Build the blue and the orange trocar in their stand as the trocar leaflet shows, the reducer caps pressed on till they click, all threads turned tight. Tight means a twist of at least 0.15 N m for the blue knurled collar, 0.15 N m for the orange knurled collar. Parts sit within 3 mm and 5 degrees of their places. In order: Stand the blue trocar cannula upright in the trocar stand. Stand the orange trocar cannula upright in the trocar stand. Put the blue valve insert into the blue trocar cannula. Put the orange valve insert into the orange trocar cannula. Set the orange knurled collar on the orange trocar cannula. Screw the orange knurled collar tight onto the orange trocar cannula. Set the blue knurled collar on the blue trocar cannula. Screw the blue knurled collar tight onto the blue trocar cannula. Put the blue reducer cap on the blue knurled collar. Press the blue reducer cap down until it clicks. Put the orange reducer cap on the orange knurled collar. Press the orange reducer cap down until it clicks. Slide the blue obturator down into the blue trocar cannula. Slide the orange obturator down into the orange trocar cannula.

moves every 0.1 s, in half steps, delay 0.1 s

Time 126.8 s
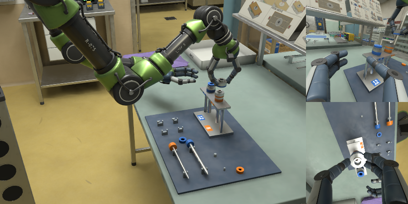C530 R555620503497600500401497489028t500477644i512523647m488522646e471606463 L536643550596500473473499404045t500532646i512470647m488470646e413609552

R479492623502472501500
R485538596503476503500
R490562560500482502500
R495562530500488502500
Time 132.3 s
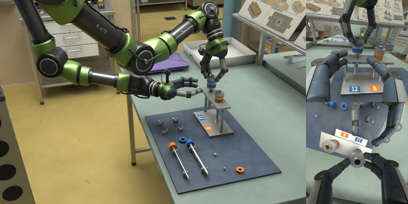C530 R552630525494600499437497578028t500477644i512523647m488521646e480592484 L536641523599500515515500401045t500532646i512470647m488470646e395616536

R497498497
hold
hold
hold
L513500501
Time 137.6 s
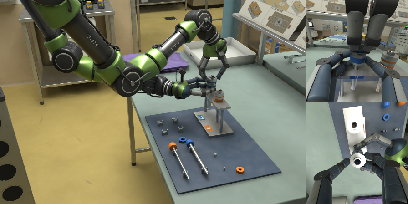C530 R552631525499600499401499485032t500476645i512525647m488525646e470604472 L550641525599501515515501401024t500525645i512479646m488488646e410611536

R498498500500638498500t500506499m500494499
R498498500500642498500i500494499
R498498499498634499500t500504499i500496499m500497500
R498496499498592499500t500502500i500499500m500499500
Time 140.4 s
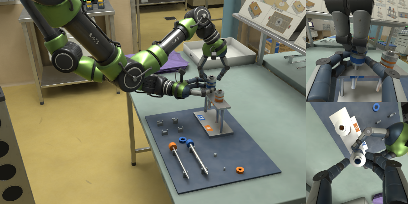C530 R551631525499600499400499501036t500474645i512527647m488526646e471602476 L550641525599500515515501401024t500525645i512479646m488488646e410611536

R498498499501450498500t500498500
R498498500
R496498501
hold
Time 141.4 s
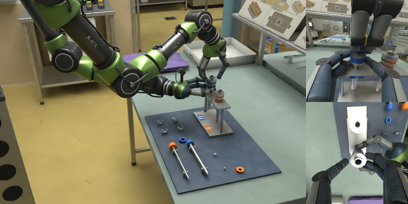C530 R552631525500600500405500470039t500472645i512528647m488527646e469605471 L550641525599501515515501401024t500525645i512479646m488488646e410611536

R495500495500574502500t500504499i500496499m500496499
R498500499500612500500t500510497i500492498m500492498
R498498500500632500500i500492498
R498498500500640498500m500492499
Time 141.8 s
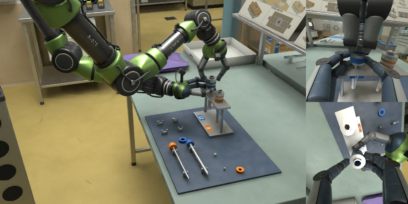C530 R551631524499600500400499503031t500476644i512524646m488524646e470603474 L550641525599501515515501401024t500525645i512479646m488488646e410611536

R498496500498642499500i500492498
R498496499498616499500t500504499i500496499m500496499
Rt500501500i500501500m500501500
R498498499500500498500t500499500i500502500m500502500 Lt500484495i500515494m500513494
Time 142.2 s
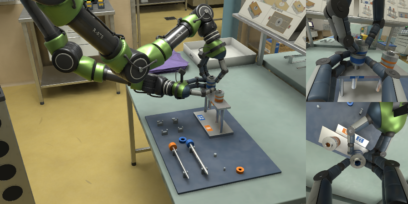C530 R551631525499600501432499574030t500476644i512523646m488523646e476596482 L550641525599500515515500401024t500525645i512479646m488488646e410611536

R498498500500434500500t500499500 Lt500486496i500513495m500512495
R498498500500388500500
R498496500500366500500
R498498500500360498500
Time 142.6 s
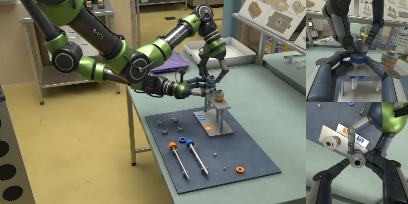C530 R551631525499600500419499559034t500474644i512525646m488525646e474598480 L550641525599501515515500401024t500525645i512479646m488488646e410611536

R498498500501358498500
R500498500501384498500m500499500
R500496500501432498500t500506499i500495499m500494499
R500498498501500498500t500512497i500490498m500490498
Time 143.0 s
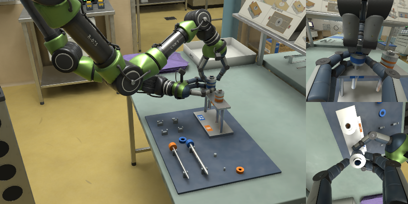C530 R551631525499600500401499483034t500474644i512526646m488525646e470604472 L550641525599501515515501401024t500525645i512479646m488488646e410611536

R498498499500566500500t500513496i500489497m500489497
R496498499500612500500i500490498
R496498499500634500500t500510497i500492498m500491498 Lt500484495
R498498499500642498500t500508498m500492498 Lt500485496
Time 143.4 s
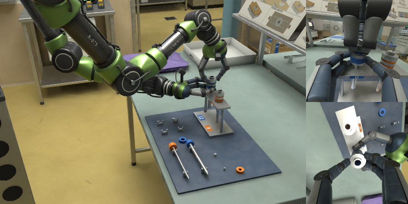C530 R551631525499600500400499503029t500477644i512523646m488523646e470603474 L550641525599501515515501401024t500525645i512479646m488488646e410611536

R498498499498642499500t500507499i500494499m500493499
R498496499498616499500t500504499i500497499m500496499
Rt500501500i500500501m500500499
R498498500500500500500t500499499i500502500m500502500
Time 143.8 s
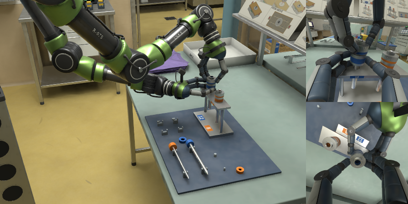C530 R551631524500600500437499577030t500476645i512524646m488523646e477595483 L550641525599501515515500401024t500525645i512479646m488488646e410611536

R498498500500434500500i500502500m500502500
R498498500500388500500t500499499
R498498500500366500500
R498498500500360500500
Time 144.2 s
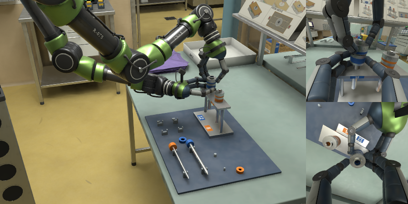C530 R551631525499600500419499559034t500474644i512526646m488525646e474598480 L550641525599501515515500401024t500525645i512479646m488488646e410611536

R498498500501358498500
R500496500501386498500t500498501 L498498500
Rt500505500i500495499m500495499
R500498498501500498500t500512498i500490498m500490498
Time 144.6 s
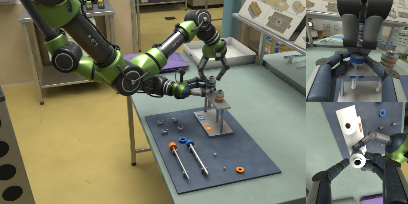C530 R551631525499600500401499483035t500474644i512526646m488525646e470604472 L550641525599501515515501401024t500525645i512479646m488488646e410611536

R498500499500566500500t500517495i500486497m500487497
R496500499500610500500t500513496i500489497m500489497
R496498499500634500500t500511496 Lt500484495
R498498499500640498500t500509498i500491498m500491498 Lt500485495i500512496
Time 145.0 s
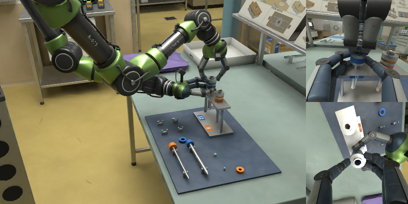C530 R551631525499600500400499503029t500477644i512523646m488523646e470603474 L550641525599501515515501401024t500525645i512479645m488488646e410611536

R498498499498642499500t500507498i500492498m500492498
R500498498498616499500t500504499i500496499m500496499
Rt500501500i500500501m500500499
R498498499500500500500t500499500i500502500m500502500
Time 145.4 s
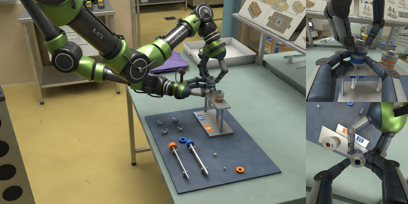C530 R551631524500600501436499577030t500476644i512524646m488523646e477595483 L550642525599501515515500401024t500525645i512479645m488488646e410611536

R498498499500434500500t500499500i500502500m500502500
R496498501500388500500
R498498500500366498500
R498496500500360498500
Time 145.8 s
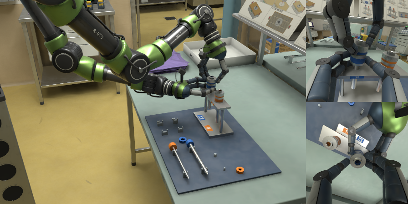C530 R551632524499600500419499559034t500475645i512526646m488525646e474598480 L550641525599501515515500401024t500525645i512479645m488488646e410611536

R498498500501360498500t500500499
R500498500501386498500t500500501i500499500
R500498500t500506499i500495499m500496500
R500496498500500500500t500512497i500490498m500491498
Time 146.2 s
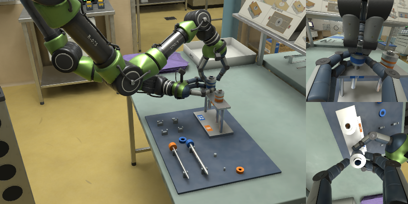C530 R551632525499600500401499483034t500475644i512526646m488525646e470604472 L550641525599501515515501401024t500525645i512479645m488488646e410611536

R498498499500566500500t500514495i500489497m500489497
R496498499500610500500t500510497i500491498m500491498
R496498501500634498500t500509498
R498498500500640498500t500507498i500492498m500492498
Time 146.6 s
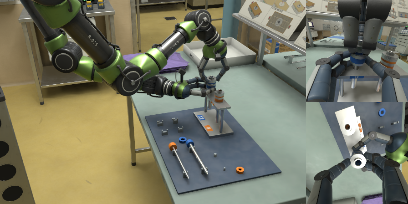C530 R551632524499600500400499503029t500478644i512524646m488524646e470603474 L550641525599501515515501401024t500525645i512479645m488488646e410611536

R498496500498642499500t500507499i500493499m500493499
R500496498498616499500t500504499i500497499m500497499 Lt500484495i500513496
Rt500501500i500501500m500501500 Lt500482494i500515495m500514494
R498498499500500500500t500499499i500502500m500502500 Lt500480493i500517494m500516493
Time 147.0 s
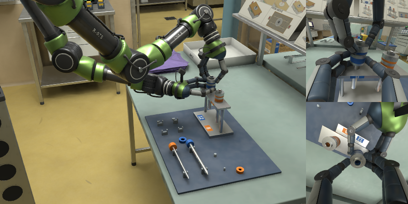C530 R551632525499600501432499573030t500476645i512523646m488524646e476596482 L550641525599501515515500401024t500525645i512479646m488488646e410611536

R496498499500434500500t500498499i500502500m500502500 Lt500481494i500516495m500514494
R496498499500388500500 Lt500480493i500517494m500515493
R496498501500366500500 Lt500481494i500515495m500514494
R498498500500360498500 Lt500485496i500512496m500511496
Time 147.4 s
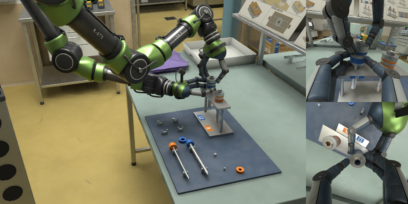C530 R551632525499600500419499558035t500474644i512526646m488526646e474598480 L550641525599501515515500401024t500525645i512479646m488488646e410611536

R500498500501360498500t500499501
R500498500501384498500
R500496500501428498500
Rt500499500i500501500
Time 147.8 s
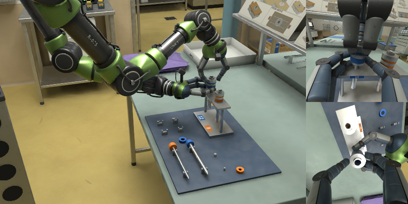C530 R551632525499600500401499483036t500474645i512526646m488526646e470604472 L550641525599501515515501401024t500525645i512479646m488488646e410611536

Rt500499500
R496500499500498500500
hold
Rm500501500
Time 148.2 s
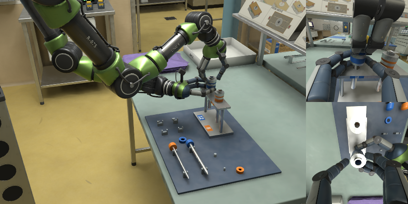C530 R551631525500600500405500469037t500473645i512527646m488526646e469605471 L550641525599501515515501401024t500525645i512479646m488488646e410611536

R498498499500502500500t500503501i500497501m500497501
R498498499500506500500t500503500i500497500m500497500
R496498499500516500500t500502500m500498500
R496500499500552500500t500505499i500496499m500496499
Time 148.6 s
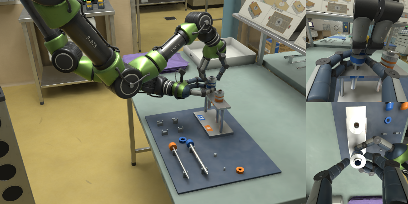C530 R551632525500600500404500471033t500475645i512525647m488525647e469605471 L550641525599501515515501401024t500525645i512479646m488488646e410611536

R496500499500594500500t500506499i500495499m500495499
R496498499500626500500t500507498i500495499m500494499
R498498499498638499500i500495499
R498498500498642499500t500505499i500496499m500495499
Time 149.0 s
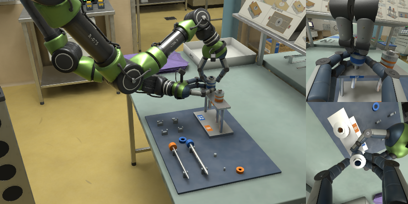C530 R551632524499600501403499523031t500476645i512523646m488524646e470603474 L550641525599501515515501401024t500525645i512479646m488488646e410611536

R498498500498634499500t500503499i500497499m500497499
R498496499498592499500t500501500i500499500m500499500
R498496499500536498500t500499500i500501500m500501500
R498498499500464500500t500498500i500503500m500502500 Lt500485495m500512495
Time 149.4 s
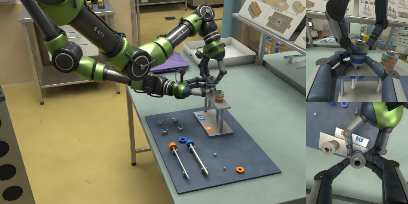C530 R551632524500600500439500580032t500475645i512523646m488525646e476596482 L550641525599501515515500401024t500525645i512479646m488488646e410611536

R498498500500410500500t500498500i500503500m500502500
R498498500500374500500m500502500
R498498500500362498500t500499500
R498498500501358498500t500499500
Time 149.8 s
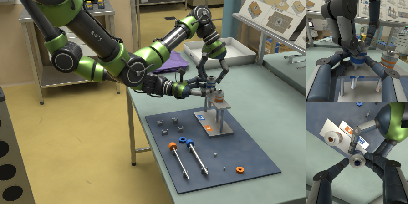C530 R551632524499600500409499541036t500473645i512526646m488527646e473599479 L550641525599501515515500401024t500525645i512479646m488488646e410611536

R500498500501366498500t500502500i500497500m500497500
R500498500501408498500t500504500i500498500
R500498498501464498500t500502500i500498500
R498498499500536500500t500503499i500498499m500498499
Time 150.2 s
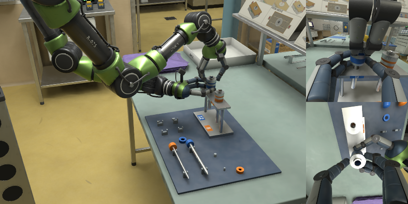C530 R551632525500600500403500474033t500475645i512525646m488525647e469605471 L550641525599501515515501401024t500525645i512479646m488488646e410611536

R496498499500592500500t500507498i500494499m500495499
R496498499500626500500t500505498i500496499m500496499
R498498500500638498500m500496499
R498498499498642499500t500505499m500496499
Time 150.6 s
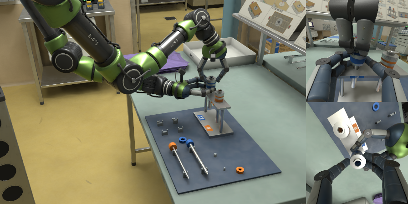C530 R551632524499600501405499533031t500476645i512523646m488524646e471602476 L550641525599501515515500401024t500525645i512479646m488488646e410611536

R500496498498634499500t500504499
R498496499498594499500t500501500i500499500m500499500 Lt500483494i500514495m500514494
R498496499498538499500t500499500i500501500m500501500 Lt500485495i500512496m500512495
R498498499500466500500t500498500i500502500m500502500
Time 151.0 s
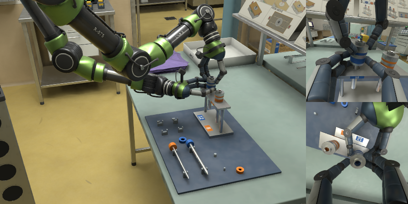C530 R551632524500600500439500580032t500476645i512524646m488525646e476596482 L550641525599501515515500401024t500525645i512479646m488488646e410611536

R498498500500410500500i500502500m500502500
R498498500500374500500
R498498500500360500500t500499500
R498498500500358498500t500499500i500501500
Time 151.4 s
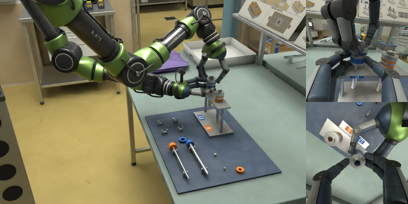C530 R551632524499600500409499542035t500474645i512526646m488526646e473600479 L550641525599501515515500401024t500525645i512479646m488488646e410611536

R498498500501366498500t500502501i500498501m500497501
R500498498501410498500t500503500i500498500m500498500
R500498498501464498500t500502500i500498500m500497500
R498498499500536500500t500503499i500498499m500497499
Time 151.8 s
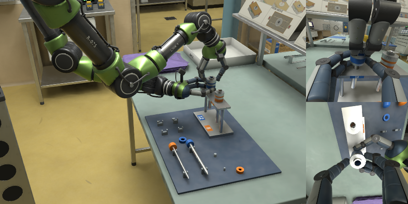C530 R551632525500600500403500475033t500475645i512525646m488525647e469605471 L550641525599501515515501401024t500525645i512479646m488488646e410611536

R496498499500590500500t500506498i500495499m500495499
R496498499500626500500
R498496500500638498500m500495499
R498498500498642499500t500505499
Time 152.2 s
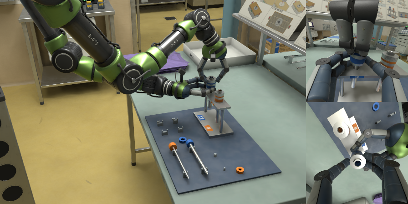C530 R551632524499600501406499533031t500476645i512523646m488524646e471602476 L550641525599501515515501401024t500525645i512479646m488488646e410611536

R500496498498634499500t500504499i500498499m500497499
R500496498498592499500t500501500i500499500m500499500
R498496499500538498500t500499500i500501500m500501500 Lt500484495i500513496m500513495
R498498499500466500500t500498500i500502500m500502500 Lt500485495i500512496m500512495
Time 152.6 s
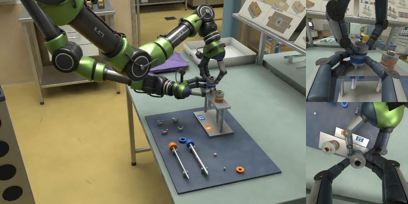C530 R551632524500600500439500579032t500476645i512524646m488525647e476596482 L550641525599501515515500401024t500525645i512479646m488488646e410611536

R496498501500410500500t500498500i500502500m500502500
R498498500500374500500
R498498500500360500500
R498498500500358498500i500501500m500501500
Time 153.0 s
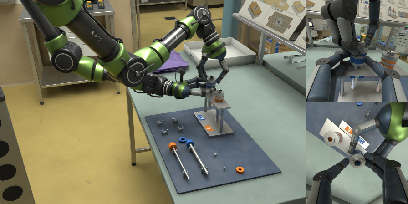C530 R551632524499600500409499542035t500474645i512526646m488527647e473600479 L550641525599501515515500401024t500525645i512479646m488488646e410611536

R500498500501366498500t500499500
R500498500501406498500
R500498498501450498500t500499500
Rt500499500i500501500
